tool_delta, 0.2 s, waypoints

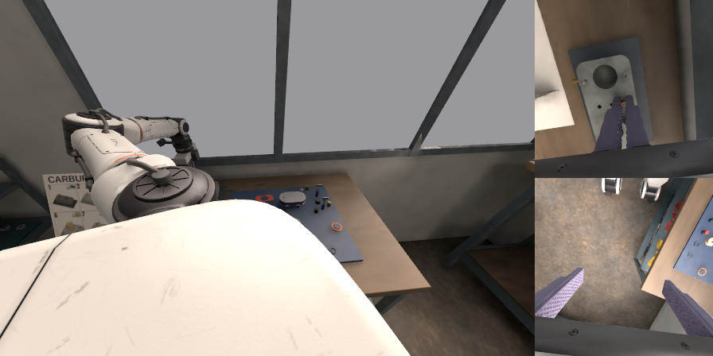R 347 164 45, 0 100 0, -34 0 94, 128. L -321 508 618, 0 100 0, -5 0 100, 7. Base. Head 70 38. Camera 587, 0 61 79, 100 0 0

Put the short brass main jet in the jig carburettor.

R500500500 L500500500500500500515 B500500500 E500500
